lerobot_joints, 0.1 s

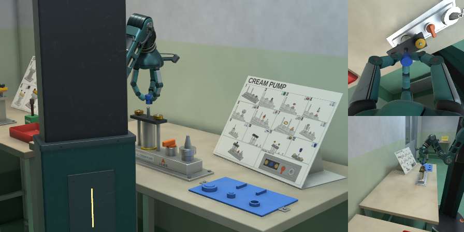R joints 68 10 134 19 -107 163, 236 -303 1070, 0 0 -100, -77 64 0, 22, tips 0 -19 152, 18 10 152, -16 9 152. Torso joints 802. Base. Camera -1422 312 1397, 90 -38 -22, -39 -92 0
{"j1.pos": 68.5, "j2.pos": 10.5, "j3.pos": 134.2, "j4.pos": 18.9, "j5.pos": -107.3, "j6.pos": 163.1, "grip.pos": 15, "thumb_x.pos": 0.0, "thumb_y.pos": -18.7, "thumb_z.pos": 152.0, "index_x.pos": 18.2, "index_y.pos": 10.5, "index_z.pos": 151.7, "middle_x.pos": -15.5, "middle_y.pos": 8.9, "middle_z.pos": 152.0, "t1.pos": 802.3, "forward.pos": 0.0, "left.pos": 0.0, "turn_left.pos": 0.0}

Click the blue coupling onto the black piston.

{"j1.pos": 68.0, "j2.pos": 9.8, "j3.pos": 133.9, "j4.pos": 18.5, "j5.pos": -106.4, "j6.pos": 163.0, "grip.pos": 4, "thumb_x.pos": 0.0, "thumb_y.pos": -5.4, "thumb_z.pos": 145.7, "index_x.pos": 2.1, "index_y.pos": 0.4, "index_z.pos": 142.6, "middle_x.pos": 0.7, "middle_y.pos": -0.2, "middle_z.pos": 142.8, "t1.pos": 802.3, "forward.pos": -0.1, "left.pos": 0.0, "turn_left.pos": 0.0}
